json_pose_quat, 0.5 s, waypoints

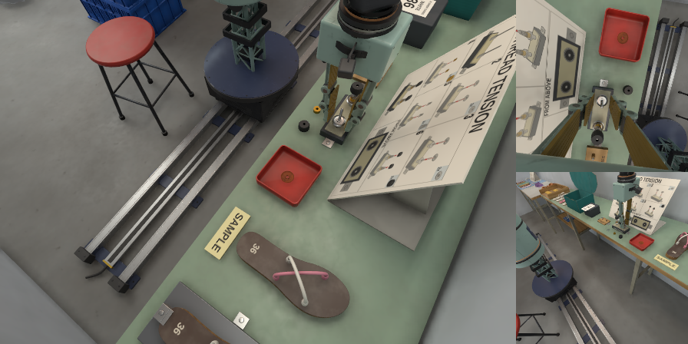R 670 -515 825, 0 0 -100, -100 0 0, 40. Camera 792 -947 1381, -31 34 -89, 82 56 -7
{"arm": {"position": [0.670, -0.515, 0.825], "rotation": [0.001, 0.708, -0.707, -0.001], "gripper": 0.040}}

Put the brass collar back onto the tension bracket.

{"arm": {"position": [0.668, -0.514, 0.872], "rotation": [0.000, 0.671, -0.741, 0.000], "gripper": 0.032}}
